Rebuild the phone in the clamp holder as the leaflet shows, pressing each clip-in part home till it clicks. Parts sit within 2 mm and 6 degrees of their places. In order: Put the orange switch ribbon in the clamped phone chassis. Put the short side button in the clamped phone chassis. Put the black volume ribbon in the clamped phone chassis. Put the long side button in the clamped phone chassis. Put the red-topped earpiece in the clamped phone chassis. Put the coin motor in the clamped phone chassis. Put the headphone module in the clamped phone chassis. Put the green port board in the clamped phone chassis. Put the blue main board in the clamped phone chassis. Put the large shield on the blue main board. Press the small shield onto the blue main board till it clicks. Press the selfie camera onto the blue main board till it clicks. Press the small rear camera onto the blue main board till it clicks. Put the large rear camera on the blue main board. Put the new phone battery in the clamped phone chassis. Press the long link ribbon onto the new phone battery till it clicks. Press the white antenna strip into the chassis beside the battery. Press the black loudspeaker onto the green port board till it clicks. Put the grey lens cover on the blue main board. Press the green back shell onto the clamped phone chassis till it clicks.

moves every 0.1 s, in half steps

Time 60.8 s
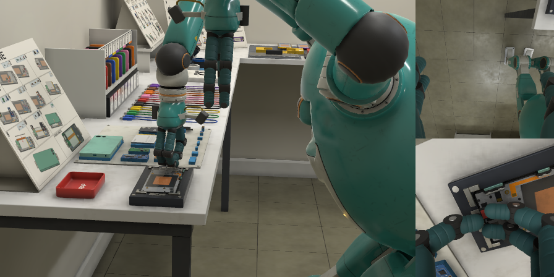C515 R484612617502600498465499406000t500490630i512508632m488504630e512500661 L507549524499600501509500600126t500575645i512426647m488426647e556527479

R502508499
R500506500
R500506500
R500508500
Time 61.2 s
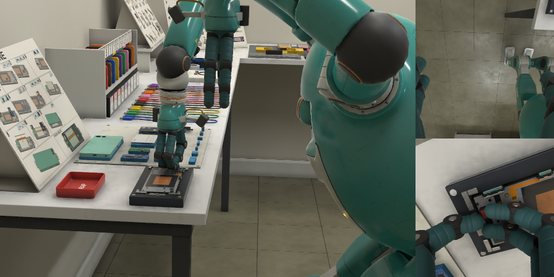C515 R485613617502600498465499406000t500490630i512508632m488504630e511500660 L507550524499600501509500600126t500575645i512426647m488426647e556527479

R500508500
R501508502
hold
hold
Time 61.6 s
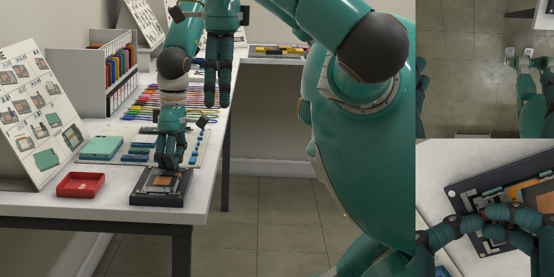C515 R485614616501600498465499406000t500490630i512508631m488504630e511501660 L507550524499600501509500600126t500575645i512426647m488426647e556527479

R501504502
R501502502
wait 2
Rt500501499i500498499
R501500502t500499500i500499500
Rt500498500i500502500m500502500
Rt500497500i500503500m500503500
Rt500496500i500504500m500505500
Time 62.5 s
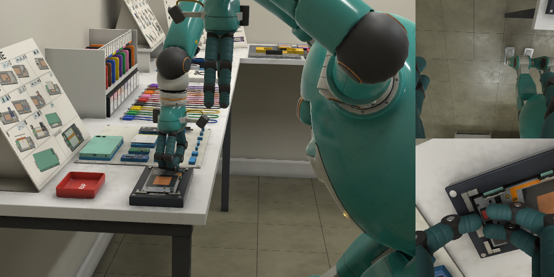C515 R485614617502600498465499406003t500488630i512510631m488506630e511501660 L507549524499600501509500600126t500575645i512426647m488426647e556527479

Rt500494500i500507500m500509501
Rt500496500i500505500m500509501
hold
Ri500502500
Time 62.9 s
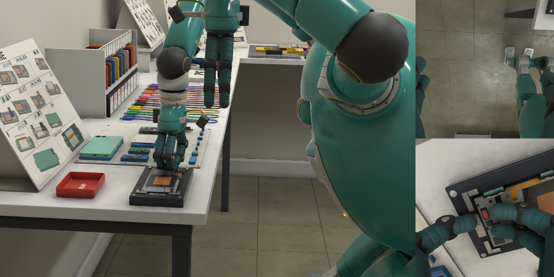C515 R485614617502600498465499406014t500483630i512515631m488514630e511501660 L507549524499600501509500600126t500575645i512426647m488426647e556527479

Ri500502500
hold
Ri500501500
R500496500i500499500
R500490500i500499500
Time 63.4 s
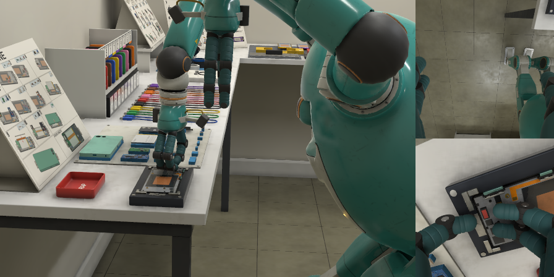C515 R485613617502600498465499406016t500483630i512516631m488515631e511500660 L507550524499600501509500600126t500575645i512426647m488426647e556527479

R499486503
R502480508500496500500
R503476516500488500500
R502472528500482500500
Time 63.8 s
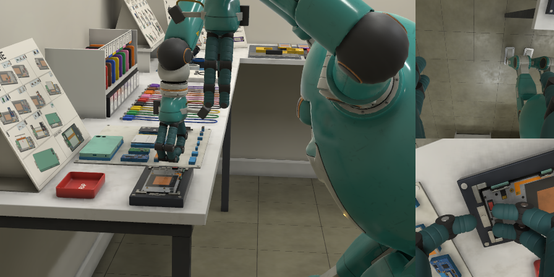C515 R485609619501600498470499405015t500483630i512515631m488515631e513498663 L507550524499600501509499600126t500575645i512426647m488426647e556527479

R505478540502476499500
R509490551502468499500
R508498560500464500500e498504572
R508500560500462500500e492518587
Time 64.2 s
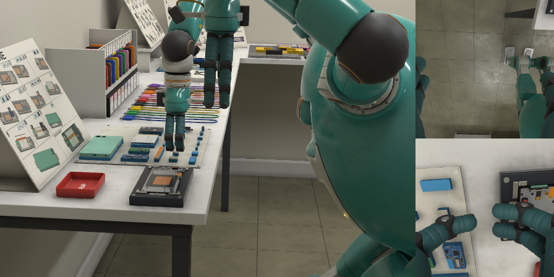C515 R487606631501600498494498400015t500483630i512515631m488515631e514496675 L507550524499600501509499600126t500575645i512426647m488426647e556527479

R510500559500462500500e492526592
R510500559500462500500e497532592
R509500557502462499500e502534590
R509500557502462499500e508538587
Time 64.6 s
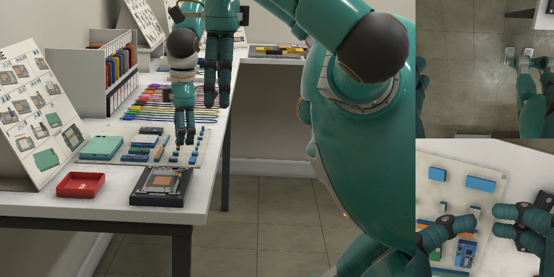C515 R489606644501600499524499403015t500483630i512515631m488515631e513503696 L507550524499600501509499600126t500575645i512426647m488426647e556527479

R509500557500462500500e512544587
R510502559500464500500e519540582
R510500559500464500500e526528570
R510500559503462501500e531514556
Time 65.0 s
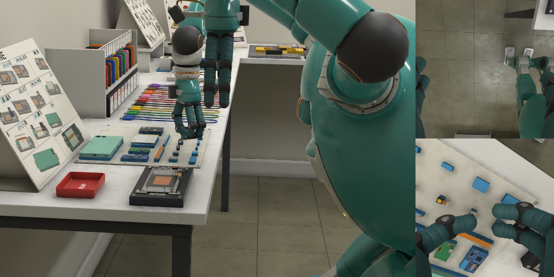C515 R491606655501600499547499412015t500483630i512515631m488515631e518511714 L507549524499600501509499600126t500575645i512426647m488426647e556527479

R510500559503462501500e533518555
R509500557500462500500e534530559
R509502557499462498500
R510502559502462499500
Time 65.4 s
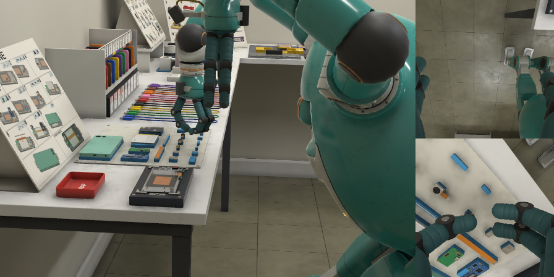C515 R493606670500600499573499432015t500483630i512515631m488515631e526516727 L507549524499600501509499600126t500575645i512426647m488426647e556527479

R510500559502462499500
R510500559500462500500
R510500559500462500500
R510500559502462499500
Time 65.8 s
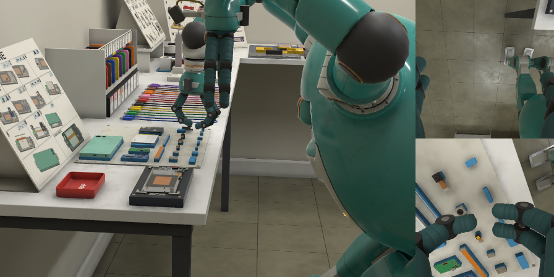C515 R495606683500600500590500455015t500483630i512515631m488515631e536519736 L507549524499600501509499600126t500575645i512426647m488426647e556527479

R510500559502462499500
R509500557500462500500
R509504557500462500500
R510510559500462500500
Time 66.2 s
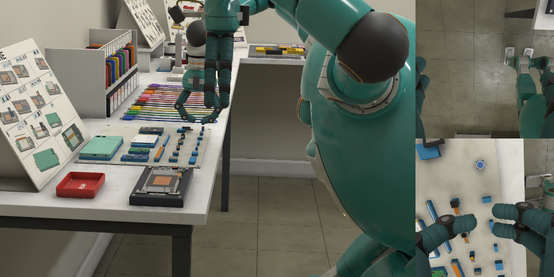C515 R497607696500600500599500483015t500483630i512515631m488515631e547523743 L507550524499600501509499600126t500575645i512426647m488426647e556527479

R508516556502466499500
R508522545502472499500
R505524531500478500500
R503520521500486500500
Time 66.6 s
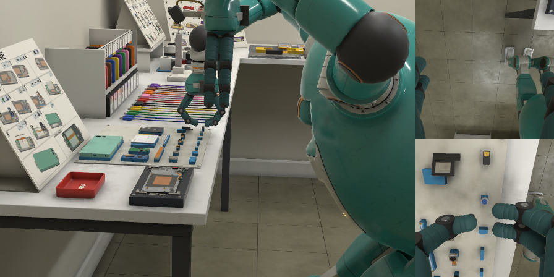C515 R499611705500600500600500502015t500483630i512515631m488515631e554527747 L507550524499600501509499600126t500575645i512426647m488426647e556527479

R501514511
R499510503500498500500
R500506500
hold
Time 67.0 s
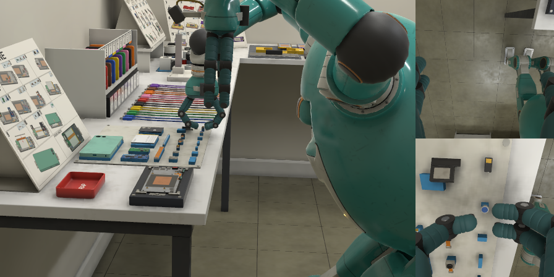C515 R499613706500600500600500504015t500483630i512515631m488515631e554527747 L507550524499600501509500600126t500575645i512426647m488426647e556527479

hold
hold
R499504498
R501508497
R501510497
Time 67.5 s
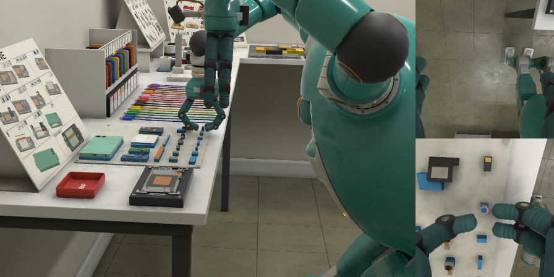C515 R499614705500600500600500504015t500483630i512515631m488515631e553527747 L507550524499600501509500600126t500575645i512426647m488426647e556527479

R500508500
R500508500
R500506500
R500504500
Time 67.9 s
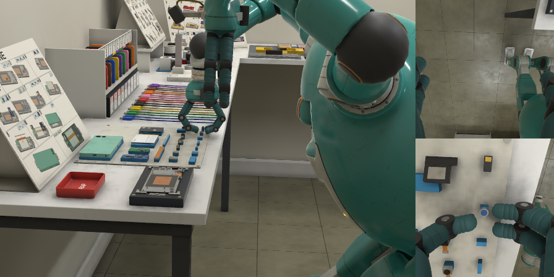C515 R499616705500600500600500504015t500483630i512515631m488515631e553528747 L507550524499600501509500600126t500575645i512426647m488426647e556527479

hold
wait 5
Rt500505500i500495500m500495500
hold
Rt500505500i500495500m500495500
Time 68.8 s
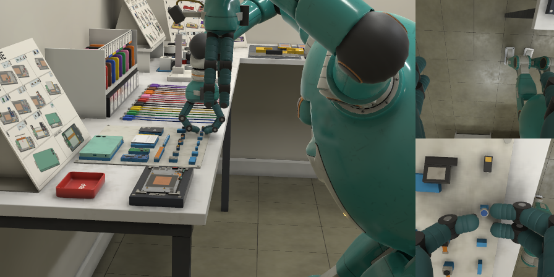C515 R499616705500600500600500504009t500487630i512512631m488512631e552528747 L507550524499600501509500600126t500575645i512426647m488426647e556527479

Rt500504500i500495500m500495500
Rt500504500i500495500m500495500
Rt500504500i500495500m500495500
Rt500500499i500498499m500500499
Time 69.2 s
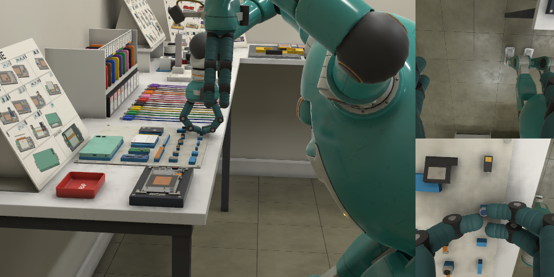C515 R499616705500600500600500504001t500490631i512509632m488507631e553528747 L507550524499600501509500600126t500575645i512426647m488426647e556527479

R503502501t500501498i500498498m500500499
Rm500501499
Rt500503498i500496498m500498500
hold
hold
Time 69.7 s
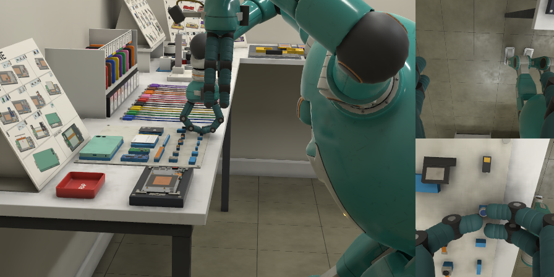C515 R499616705500600500600500504001t500489630i512509631m488506630e553528747 L507550524499600501509500600126t500575645i512426647m488426647e556527479

R498494501
R499488498
R498482490
R497478479
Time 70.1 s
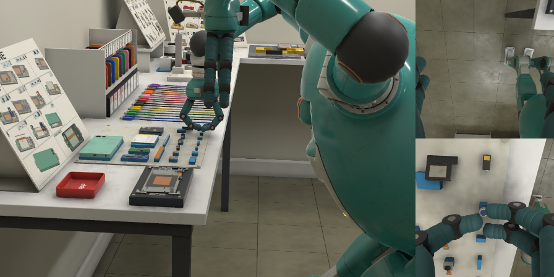C515 R499614704500600500600500504001t500489630i512509631m488505630e553527747 L507549524499600501509500600126t500575645i512426647m488426647e556527479

R495472460
R494470441e464476479
R490472418
R489480401
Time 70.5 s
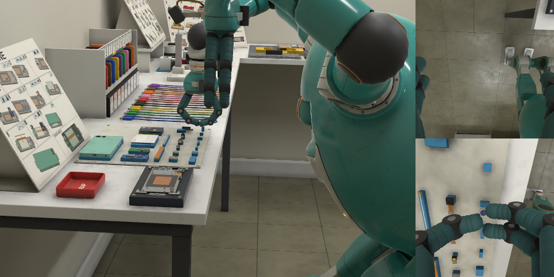C515 R498608692500600500600500504001t500489630i512509631m488505630e545523742 L507550524499600500509500600126t500575645i512426647m488426647e556527479

R490490394
R490498394500500500500e416472433
R488500395
R487500393
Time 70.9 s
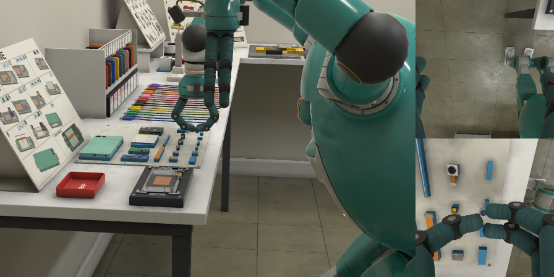C515 R495606669500600501600500504001t500489630i512509631m488505630e527517728 L507549524499600500509500600126t500575645i512426647m488426647e556527479

R489500392
R487500393e435490413
R487500393e443488407
R487500393
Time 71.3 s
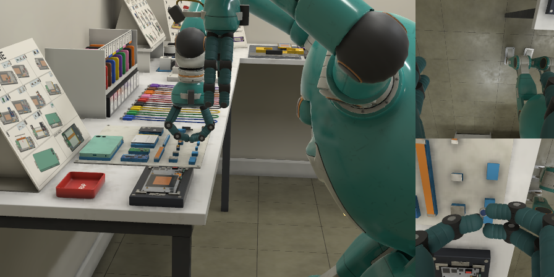C515 R493606648501600501600499504001t500489630i512509631m488505630e512515709 L507549524499600500509500600126t500575645i512426647m488426647e556527479

R490500394
R488500395
R488500395
R489500392e477508405
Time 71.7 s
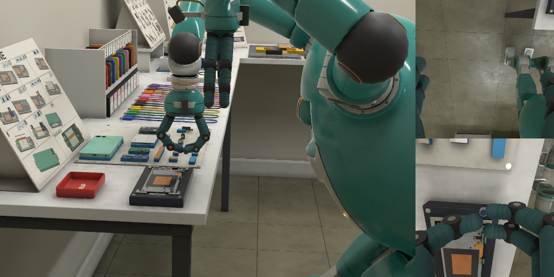C515 R490606622501600501600499504001t500489630i512509631m488505630e503517688 L507549524499600500509500600126t500575645i512426647m488426647e556527479

R490500394e484510404
R488500395e490512403
R488500395497500499500
R489502397
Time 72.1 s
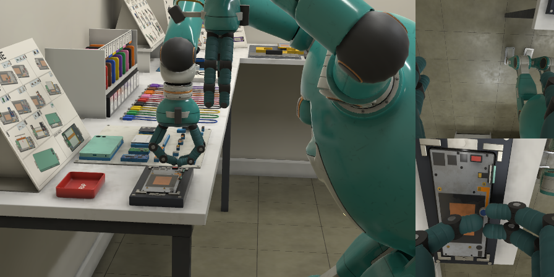C515 R487606599502600500600498504001t500489630i512509631m488505630e500520666 L507549524499600500509500600126t500575645i512426647m488426647e556526479

R490506412
R494510430
R497514455
R496516473
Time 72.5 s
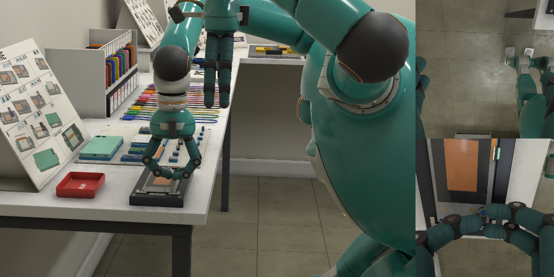C515 R486608583502600500600498504001t500489630i512509631m488505630e501526651 L507550524499600500509500600126t500575645i512426647m488426647e556526479

R499514487
R498510496
R500504500
hold
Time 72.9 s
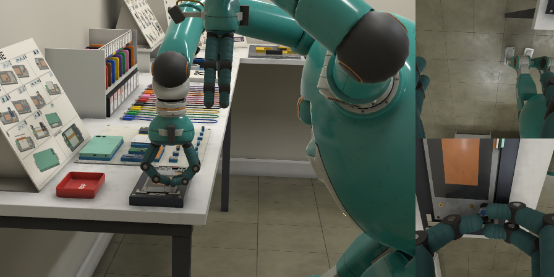C515 R485610582502600500600498504001t500489630i512509631m488505630e501528650 L507550524499600500509500600126t500575645i512426647m488426647e556526479

hold
hold
R500502500
R500506500
R500508500
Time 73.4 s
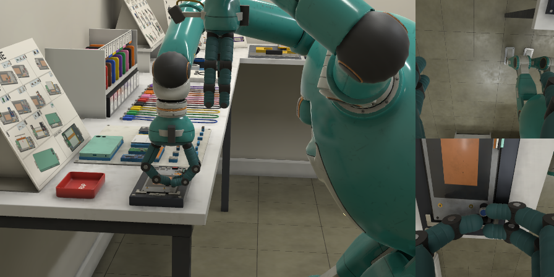C515 R485611582502600499600498504001t500489630i512509631m488505630e501528650 L507550524499600501509500600126t500575645i512426647m488426647e556526479

R500508500
R500506500
R500506500
R500506500
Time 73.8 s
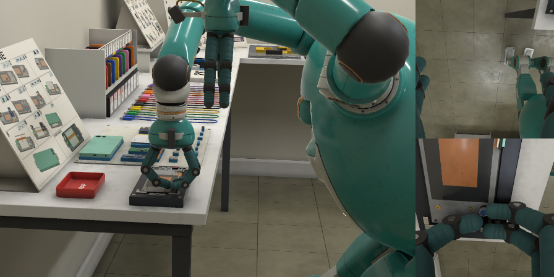C515 R485612582502600500600498504000t500489630i512509631m488505630e501529649 L507550524499600501509500600126t500575645i512426647m488426647e556526479

R500508500
R500508500
R500508500
hold
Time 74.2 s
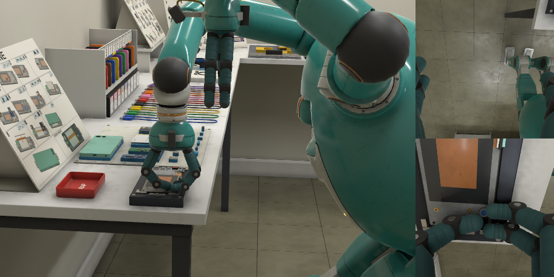C515 R485613582502600500600498504000t500490629i512509631m488505630e500529649 L507549524499600500509500600126t500575645i512426647m488426647e556526479

hold
R500502500
R500500500
hold
hold
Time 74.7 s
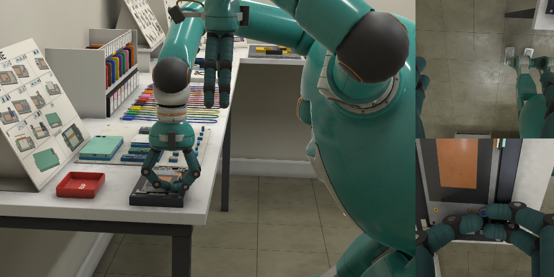C515 R485613582502600500600498504000t500490630i512509631m488505630e500529649 L507550524499600501509500600126t500575645i512426647m488426647e556526479

Rt500501500i500497499
R500500500t500500499i500500499
Rt500498500i500502500m500502500
Rt500497500i500503500m500503500
